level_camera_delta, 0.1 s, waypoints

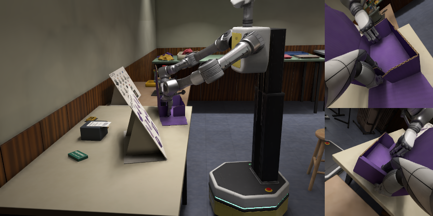R 24 578 2132, -1 99 10, 7 10 -99, 13, tips 17 42 132, 25 70 135, 7 71 134, -11 72 131. L 18 586 1905, -1 100 1, 29 1 -96, 0, tips 17 -40 134, 24 -53 135, 6 -53 133, -11 -52 131. Base. Camera 1385, -1 28 96, 100 3 0

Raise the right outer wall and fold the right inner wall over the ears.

R499500499499500501487t498520491i498486495m499493498r500501500 L501515497499499499500t504468486i496517492m499505498r500504498 B500500500
